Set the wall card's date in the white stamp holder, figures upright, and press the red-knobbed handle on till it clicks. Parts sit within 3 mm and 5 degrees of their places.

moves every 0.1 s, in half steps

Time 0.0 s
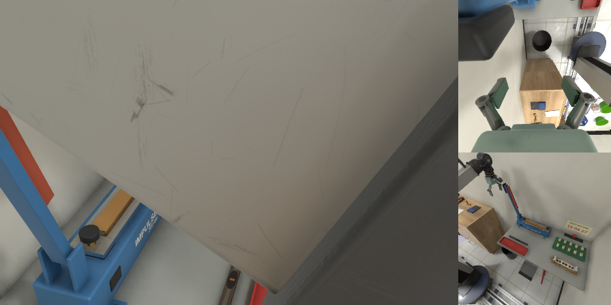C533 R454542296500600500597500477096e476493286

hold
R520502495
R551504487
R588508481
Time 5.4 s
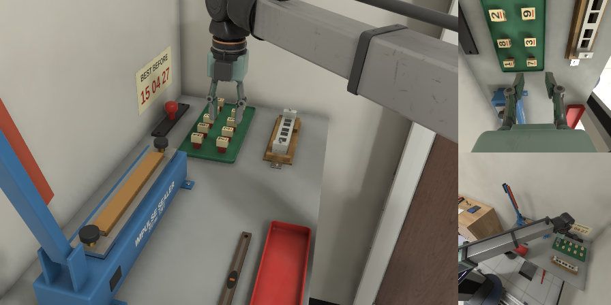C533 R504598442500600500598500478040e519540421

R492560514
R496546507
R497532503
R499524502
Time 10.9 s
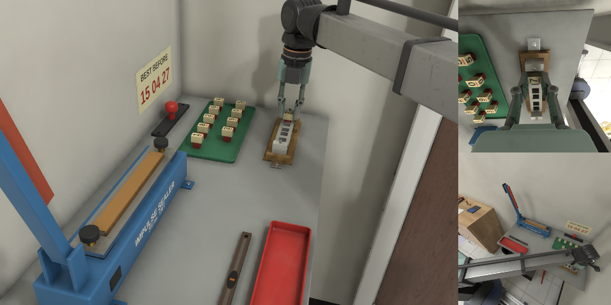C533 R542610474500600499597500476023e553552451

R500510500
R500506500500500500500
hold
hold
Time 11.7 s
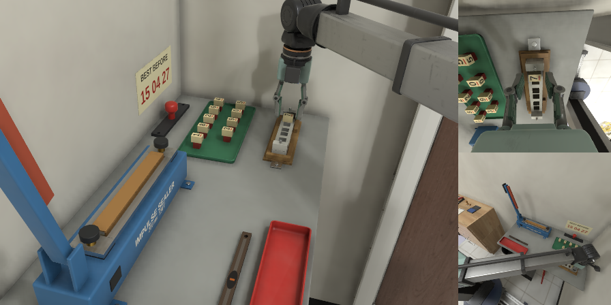C533 R542608474500600500597500476040e552550451

R431460495500498500500
R399482492500496500500
R380494492500496500500
R373498490500496500500
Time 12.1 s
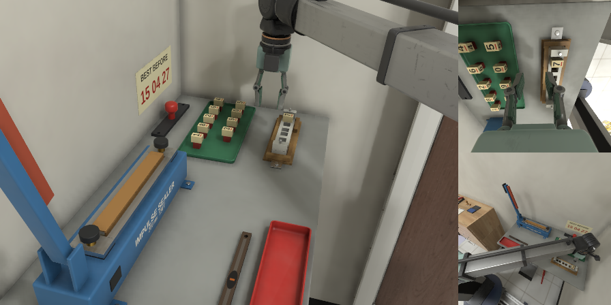C533 R527603472500600500598500478040e539546450

R373500490500496500500
R376500491
R387500491
R406504494
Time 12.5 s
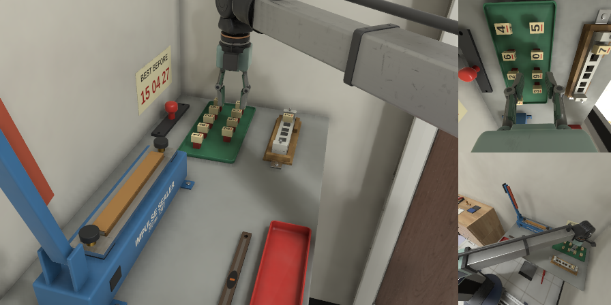C533 R505603471501600500598499480040e519546450

R427508494
R452516496
R468520496
R484520500
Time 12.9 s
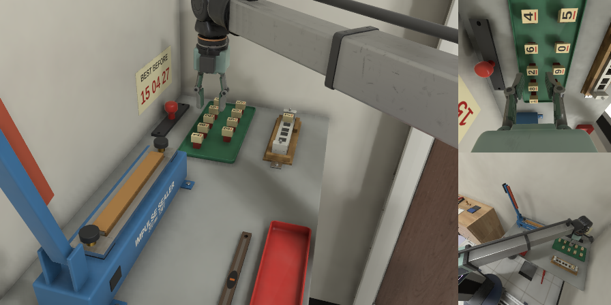C533 R495605470500600500598500480040e509548449

R494516500
R498510501
hold
hold
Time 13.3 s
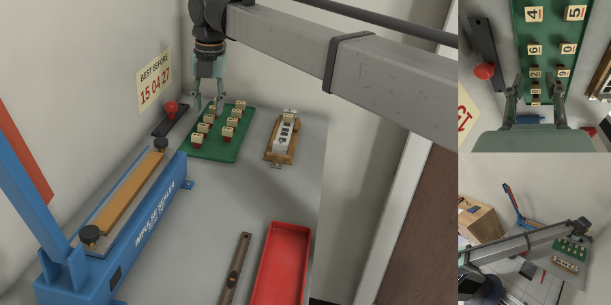C533 R494607470500600500598500480040e508550449

hold
R501510498
R501520496500502500500
R501528496
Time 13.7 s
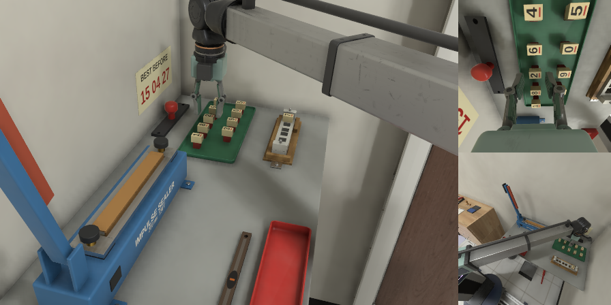C533 R494608469500600500598500479040e508551449

R501526498
R500518500
hold
hold
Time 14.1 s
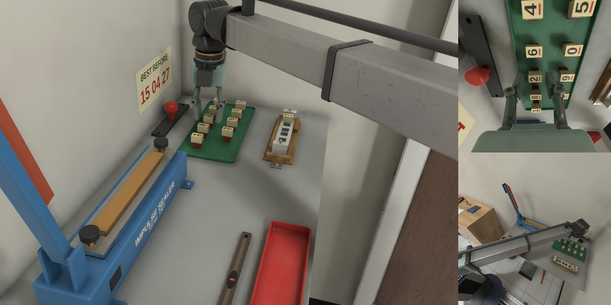C533 R494612469500600500598500479040e508554449

R500500500502500501480
hold
hold
hold
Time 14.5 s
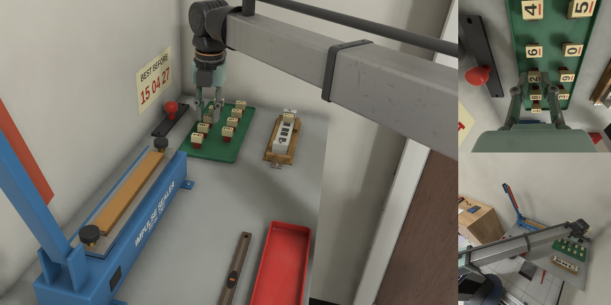C533 R494612469500600501598500479023e508554449

hold
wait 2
R500500500498500499496
hold
hold
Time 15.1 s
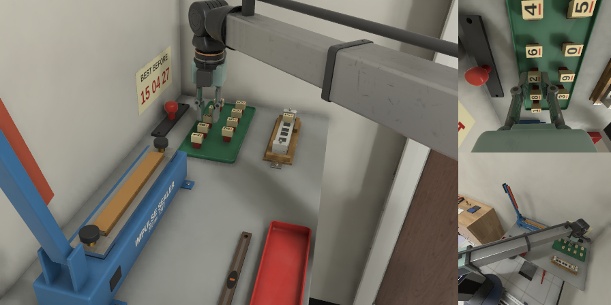C533 R494612469500600500598500479023e508554449

hold
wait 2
R500468500
R504438499
R525420498
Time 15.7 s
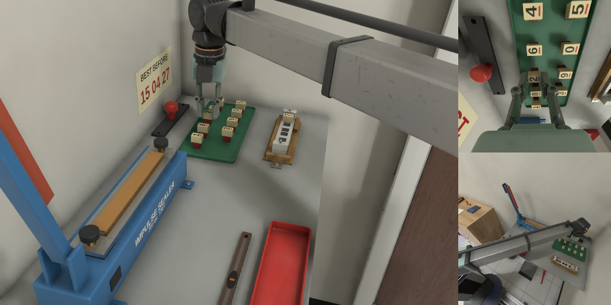C533 R494608469500600500598500479023e508550449

R552428497500502500500
R589456498
R616478497500504500500
R633494495
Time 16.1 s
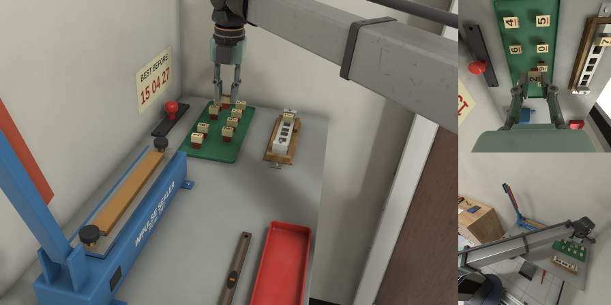C533 R507598469500600500597500478023e520542448

R637500496
R635502496
R627504498500500500500
R604512496
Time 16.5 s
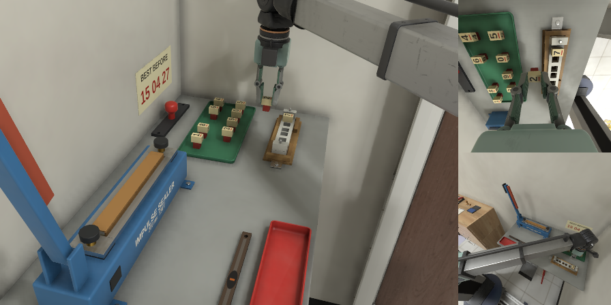C533 R528598469500600500597500477023e542542446

R579524498
R546532499
R522534502
R506528502
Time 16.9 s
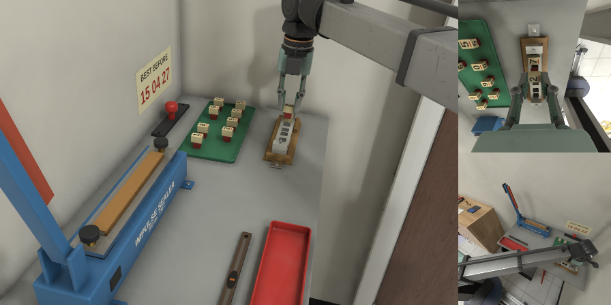C533 R541603468500600500597500477023e552546446

R500522500
R500514500
hold
hold
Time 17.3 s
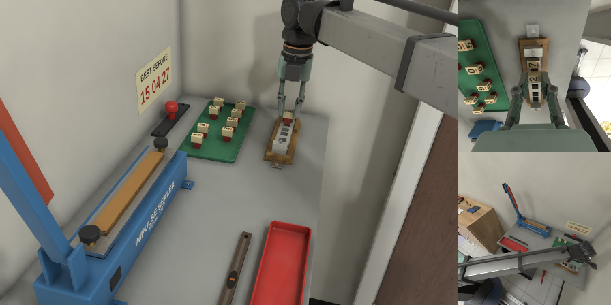C533 R541606468500600500597500477023e552549446

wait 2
R498502499
R498504499502500501500
R498508499
R500510500
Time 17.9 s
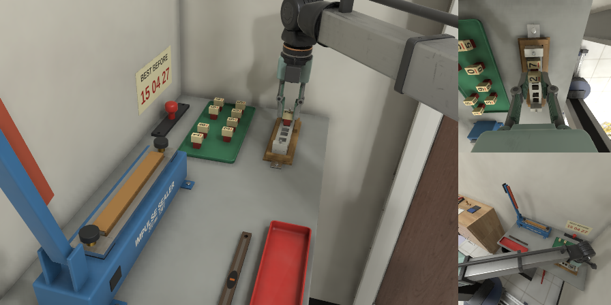C533 R541607468500600501597501477023e552549445

R500514500
R500514500
R500514500
R500514500
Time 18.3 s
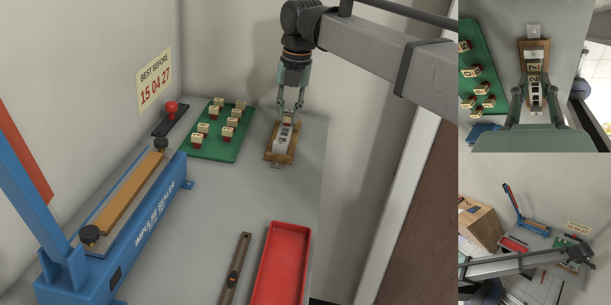C533 R541609468500600501597501477023e552551445

R500514500
R500512500500500500517
hold
hold
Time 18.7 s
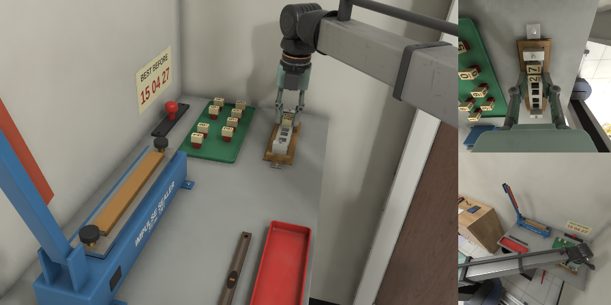C533 R541611468500600501597501477038e552553445

hold
hold
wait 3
R498474501
R490452506
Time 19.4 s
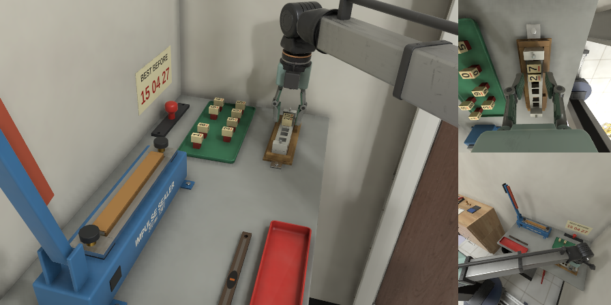C533 R541610468500600501597501477040e552552445

R466446518
R439462536
R414482554
R399494563498500499500
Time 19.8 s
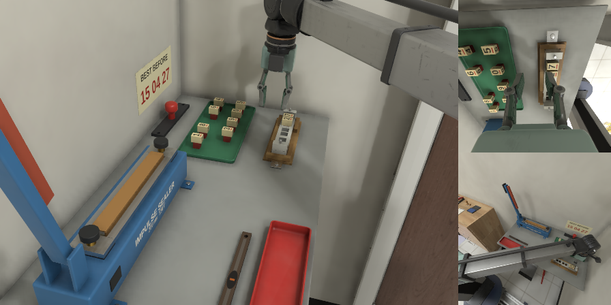C533 R530603475500600501597501477040e544546450

R394498565
R390500566
R395500564500498500500
R404500560
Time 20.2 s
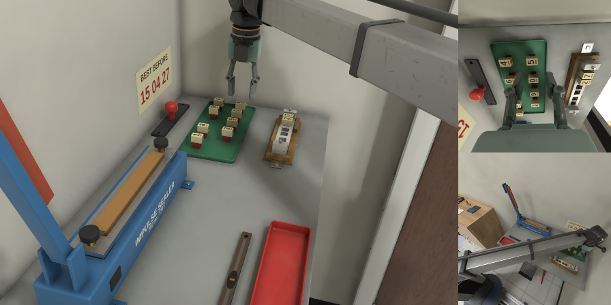C533 R511602486500600500597500477040e526546463

R420504547
R439508538
R458516526
R473520516
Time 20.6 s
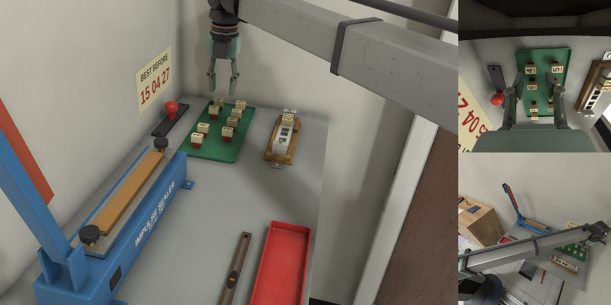C533 R501604493500600500597500478040e514547471

R485520509
R493516502
R498510501
hold
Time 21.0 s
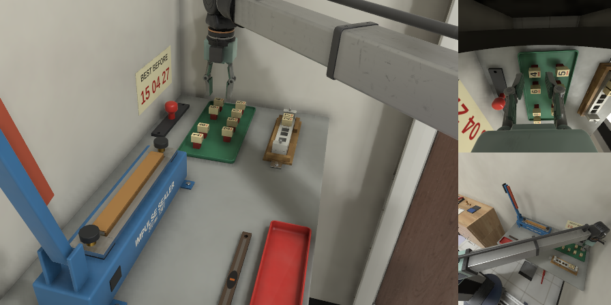C533 R499607493500600500598500478040e512549472

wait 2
R500508500
R500518500
R500528500
R500528500
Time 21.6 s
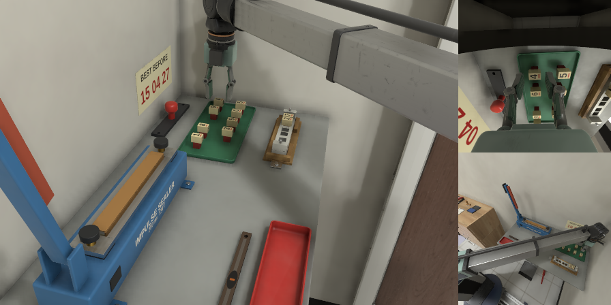C533 R499609493500600500597500478040e512552472

R500520500
hold
hold
R500500500500498500480
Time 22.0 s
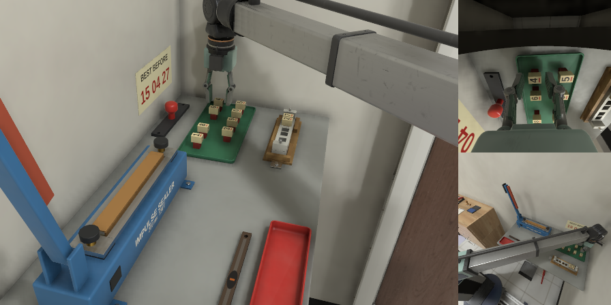C533 R499612493500600500597500478040e512554472

hold
hold
hold
hold
hold
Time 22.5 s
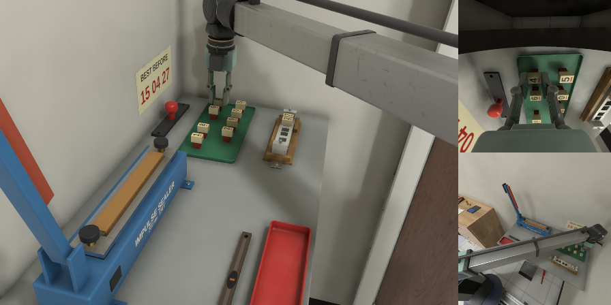C533 R499612493500600500598500479023e512554472

R500472500500500500496
R502444499
R515422489500502500500
R531426475
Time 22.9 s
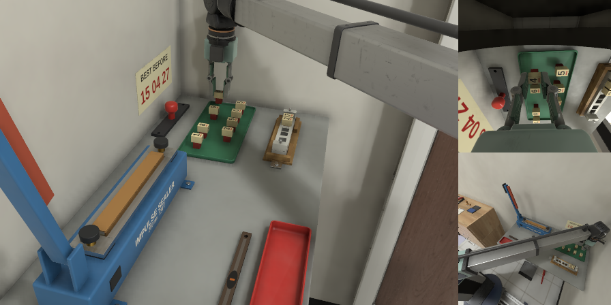C533 R500604493500600500598500478023e513547471

R557450455
R580474438500502500500
R596492426
R601498423
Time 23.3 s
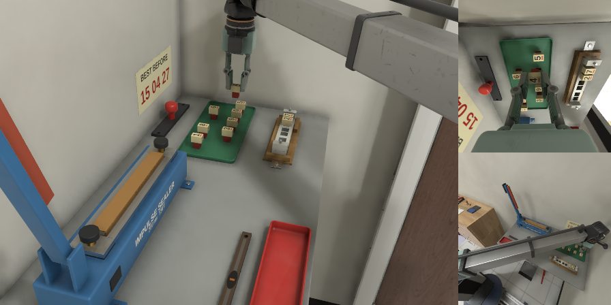C533 R512598484500600500597500477023e525541462

R601502421498502499500
R599500422
R594502425
R586504433
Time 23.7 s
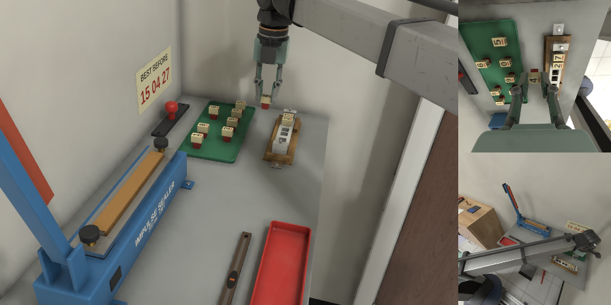C533 R530598470500600500597500476023e541542448

R567516447
R544526464
R523534481
R510532492
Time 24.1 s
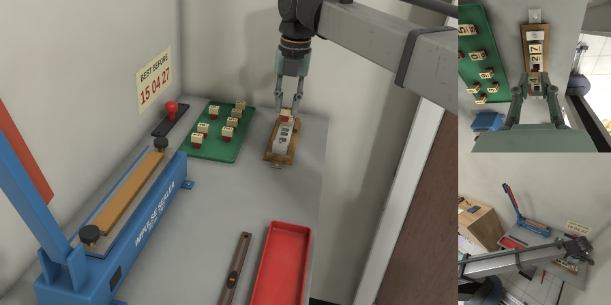C533 R539601463500600500597500476023e550545440

R504526499
R502520501
R500512500
hold
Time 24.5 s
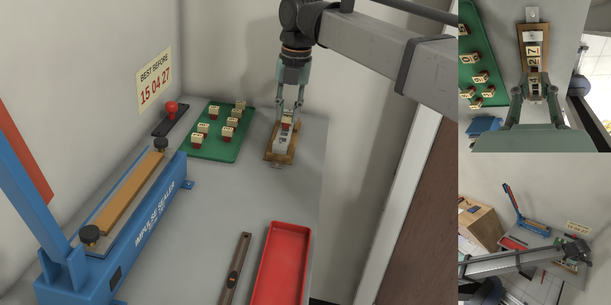C533 R540606462500600500597500476023e551548440

hold
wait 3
R500500500502500501500
R500502500
R500506500
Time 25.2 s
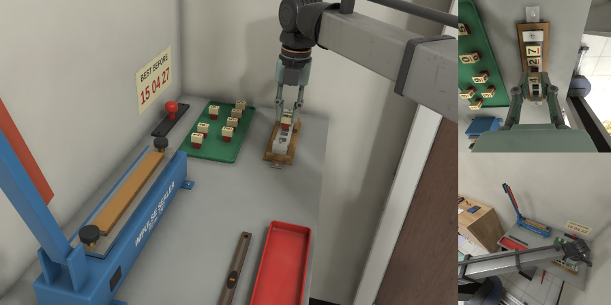C533 R540606462500600500597500476023e551549440

R500510500
R500514500
R500514500
R500514500
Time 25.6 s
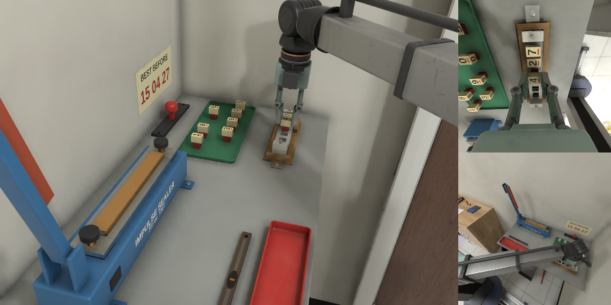C533 R540608462500600500597500476023e551550439

R500514500
R500514500
R500514500500500500517
R500510500
